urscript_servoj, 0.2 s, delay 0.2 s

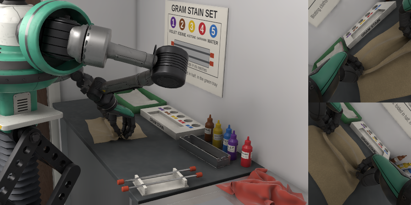R joints 76 45 -117 132 -164 81 -71, 331 -97 865, 1 0 -100, 100 -6 1, 0, tips 18 47 120, 21 60 125, 4 54 124, -12 53 122, -28 55 109. L joints 8 28 -33 119 16 -69 18, 410 75 866, 2 -1 -100, -90 43 -2, 0, tips 16 -51 120, 23 -57 125, 5 -61 126, -13 -54 122, -27 -56 110. Torso joints 335. Base. Camera -574 -1107 1422, 70 65 -31, 69 -73 1
servoj([1.3288, 0.7881, -2.0492, 2.3095, -2.8616, 1.4154, -1.2346]) # right
rq_move(255) # right
set_thumb([0.018, 0.047, 0.120]) # right
set_index([0.021, 0.060, 0.125]) # right
set_middle([0.004, 0.054, 0.124]) # right
set_ring([-0.012, 0.053, 0.122]) # right
set_little([-0.028, 0.055, 0.109]) # right
servoj([0.1352, 0.4884, -0.5774, 2.0730, 0.2860, -1.2009, 0.3070]) # left
rq_move(255) # left
set_thumb([0.016, -0.051, 0.120]) # left
set_index([0.023, -0.057, 0.125]) # left
set_middle([0.005, -0.061, 0.126]) # left
set_ring([-0.013, -0.054, 0.122]) # left
set_little([-0.027, -0.056, 0.110]) # left
set_torso([0.335])
set_base([0.000, 0.000, 0.0000])

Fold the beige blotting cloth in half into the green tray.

servoj([1.3258, 0.7824, -2.0496, 2.3023, -2.8558, 1.4142, -1.2355]) # right
set_thumb([0.020, 0.069, 0.108]) # right
set_index([0.020, 0.041, 0.117]) # right
set_middle([0.004, 0.048, 0.121]) # right
set_little([-0.027, 0.054, 0.109]) # right
servoj([0.1320, 0.4902, -0.5770, 2.0670, 0.2899, -1.1993, 0.3058]) # left
rq_move(254) # left
set_thumb([0.019, -0.070, 0.108]) # left
set_index([0.020, -0.040, 0.118]) # left
set_middle([0.004, -0.049, 0.121]) # left
set_ring([-0.013, -0.053, 0.122]) # left
set_little([-0.027, -0.054, 0.110]) # left
set_base([0.000, 0.000, 0.0003])
